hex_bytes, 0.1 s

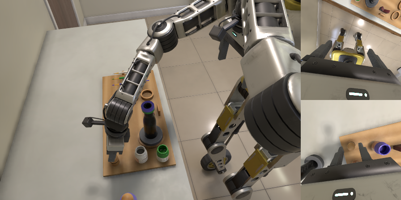R -168 674 388, -28 96 -4, -14 0 99, 46. L 198 392 460, 0 100 0, -29 0 96, 110. Base. Camera 763, -4 74 67, 100 5 0

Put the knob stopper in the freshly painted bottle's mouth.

7DB7F2874800800800949800800800800800800000800800800
